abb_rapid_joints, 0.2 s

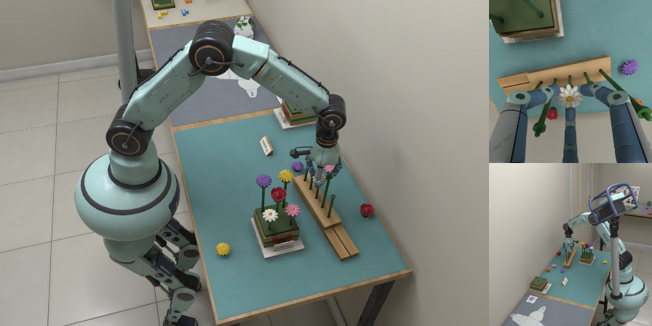R joints 5 29 89 1 54 -76, 530 -51 986, 0 0 -100, 34 94 0, 37, tips 0 -28 146, 23 13 146, -23 13 147. Torso joints 283. Base. Camera 316 -913 1944, -1 69 -72, 100 1 -1
MoveAbsJ [5.5,29.0,89.3,0.9,54.3,-76.0], vmax, fine, tool0;
g_MoveTo 37.2;
Set_thumb [0.0,-27.6,146.5];
Set_index [22.7,12.8,146.3];
Set_middle [-22.8,13.0,146.7];
Set_torso [283.1];
Set_base [0.0,0.0,0.0];

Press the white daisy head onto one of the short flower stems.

MoveAbsJ [5.5,29.4,89.6,0.9,53.5,-76.0], vmax, fine, tool0;
g_MoveTo 22.5;
Set_thumb [0.0,-17.4,143.2];
Set_index [10.5,5.3,141.2];
Set_middle [-9.7,4.1,141.2];
Set_base [-0.2,0.1,0.0];
